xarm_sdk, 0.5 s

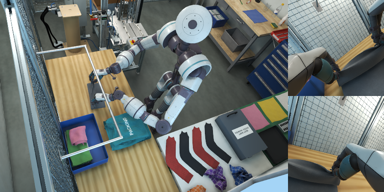R 662 -243 101, 49 4 -87, 82 -35 45, 0, tips 19 47 153, 30 60 154, 6 65 156. L 704 -30 85, 43 -12 -89, -86 23 -45, 0, tips 23 -47 153, 31 -66 156, 6 -62 153. Base. Camera 949 876 1669, -36 -44 -82, -90 39 19
right.set_servo_cartesian([661.9, -242.5, 100.9, 152.9, -12.0, 73.0])
right.set_gripper_position(0)
right.move_thumb(18.7, 46.7, 153.1)
right.move_index(30.3, 60.3, 154.2)
right.move_middle(6.3, 64.7, 155.5)
left.set_servo_cartesian([703.5, -30.2, 85.1, -153.1, -0.1, -105.3])
left.set_gripper_position(0)
left.move_thumb(22.6, -47.4, 153.0)
left.move_index(31.5, -66.3, 156.0)
left.move_middle(5.8, -61.7, 152.6)
base.move(0.0, 0.0, 0.0)

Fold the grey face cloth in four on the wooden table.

right.set_servo_cartesian([714.2, -248.5, 112.9, 157.5, -12.1, 74.6])
right.move_thumb(24.9, 80.4, 138.2)
right.move_index(28.3, 40.9, 145.0)
right.move_middle(7.1, 52.4, 149.1)
left.set_servo_cartesian([751.6, -35.2, 94.3, -157.6, 0.1, -104.2])
left.move_thumb(25.7, -79.8, 139.2)
left.move_index(28.9, -40.9, 144.3)
left.move_middle(6.4, -55.7, 149.3)
base.move(0.0, 0.1, 0.0)
